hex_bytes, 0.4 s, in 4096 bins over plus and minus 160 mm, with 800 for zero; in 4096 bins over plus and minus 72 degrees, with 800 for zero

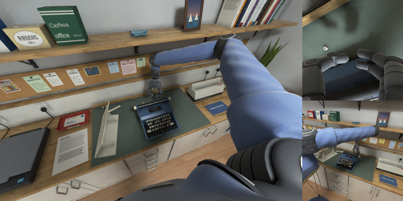R 33 701 755, 0 100 -1, 99 0 -12, 19, tips 0 -21 159, 15 20 160, -15 20 159. Base. Head -20 45. Camera 821, 0 71 70, 100 0 0

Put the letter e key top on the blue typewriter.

7624AF93A7FF801A54E0C800800800800800800800800800800800800800800
